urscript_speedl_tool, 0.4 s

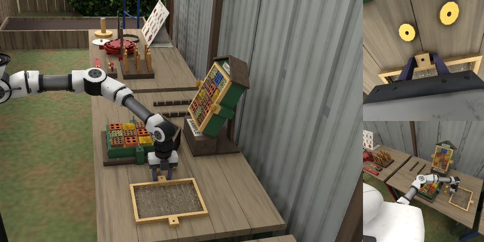R -22 954 1162, -1 100 0, 97 1 23, 48. Base. Camera 1730, 3 51 86, 100 -6 0

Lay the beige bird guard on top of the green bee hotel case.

speedl(in_tool([-0.001, 0.000, 0.002, 0.00, 0.00, 0.00]), a=5)
rq_move(236)
set_base([0.000, 0.000, 0.000])
